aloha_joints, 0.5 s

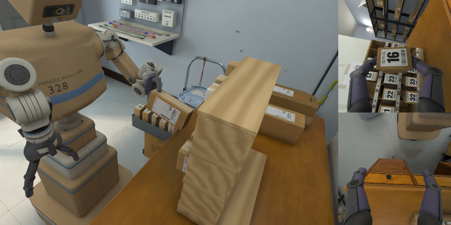R joints 125 42 -105 121 -84 22 76, 349 -280 406, 0 0 -100, 0 100 0, 126, tips 0 -74 146, 0 74 147. L joints 32 18 -12 129 -51 -32 75, 474 56 541, 67 -74 0, -17 -15 -97, 64, tips 0 40 146, 0 -41 146. Torso joints 360. Base. Camera 787 -456 915, -36 73 -58, 86 50 8
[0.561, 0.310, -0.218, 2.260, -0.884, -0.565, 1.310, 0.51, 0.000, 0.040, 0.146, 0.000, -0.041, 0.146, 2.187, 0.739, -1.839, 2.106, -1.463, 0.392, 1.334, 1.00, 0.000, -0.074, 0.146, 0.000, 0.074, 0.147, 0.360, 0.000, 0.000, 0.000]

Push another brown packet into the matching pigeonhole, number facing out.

[0.805, -0.023, -0.463, 2.090, -0.729, -0.903, 0.995, 0.39, 0.000, 0.007, 0.136, 0.000, 0.009, 0.128, 2.187, 0.740, -1.838, 2.107, -1.462, 0.392, 1.334, 1.00, 0.000, -0.074, 0.146, 0.000, 0.074, 0.147, 0.360, 0.000, 0.000, 0.000]
